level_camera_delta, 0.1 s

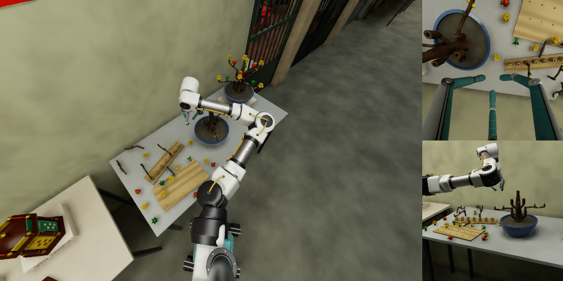R -140 749 622, -15 97 17, -93 -7 -37, 39, tips 0 -26 200, 23 13 199, -23 13 199. Base. Head -83 58. Camera 1054, 0 85 53, 100 0 0

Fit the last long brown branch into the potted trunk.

R447524467503494501501t500500500i500500500m500500500 B500500500 E500500
